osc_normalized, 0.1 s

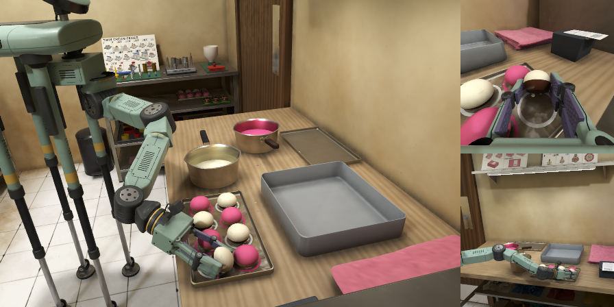R 709 -684 32, 86 -38 -34, -40 -92 0, 47. Base. Camera 780 -1249 556, -5 90 -43, 100 3 -5

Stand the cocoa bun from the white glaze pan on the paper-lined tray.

[0.000, 0.000, 0.000, 0.000, 0.000, 0.000, 0.24, 0.000, 0.000, 0.000]
